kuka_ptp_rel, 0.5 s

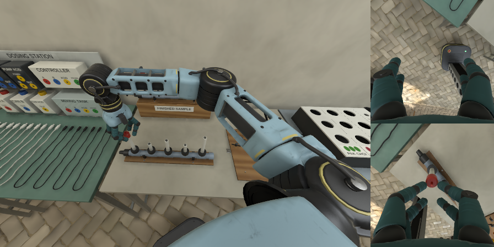R joints 95 10 -88 75 -86 94 -43, 501 8 1002, 0 0 -100, 31 -95 0, 18, tips 18 -17 131, 19 17 131, -19 17 131, -19 -17 131. L joints 122 95 -97 127 -77 111 -56, 328 377 1068, 0 0 -100, 0 -100 0, 112, tips 19 66 131, 19 -66 131, -19 -66 131, -19 66 131. Torso joints 687. Base. Head -29 47. Camera 123 -37 1387, 59 -34 -73, -49 -87 0

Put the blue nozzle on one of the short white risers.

R: PTP_REL {A1 2.11, A2 8.33, A3 1.85, A4 8.39, A5 2.06, A6 2.80, A7 3.46}
R: GRIP(36.1)
R: SET_thumb({thumb_x 0.0, thumb_y -8.8, thumb_z -0.1})
R: SET_index({index_x 0.0, index_y 8.8, index_z -0.1})
R: SET_middle({middle_x 0.0, middle_y 9.7, middle_z 0.3})
R: SET_ring({ring_x 0.0, ring_y -8.6, ring_z -0.1})
L: PTP_REL {A1 0.04, A2 -0.10, A3 0.04, A4 0.13, A5 0.09, A6 0.03, A7 0.23}
